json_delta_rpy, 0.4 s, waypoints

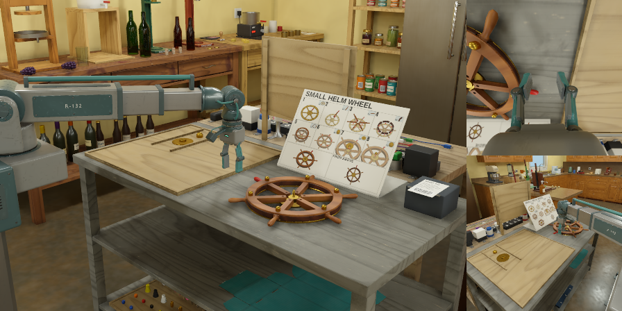R 629 -321 77, 0 0 -100, -3 100 0, 46. Camera -558 -1486 703, 67 66 -33, 70 -72 0

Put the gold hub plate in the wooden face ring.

{"arm": {"position": {"x": 65.3, "y": 159.8, "z": 0.0}, "rotation": {"roll": 0.3, "pitch": -0.1, "yaw": 0.0}}}
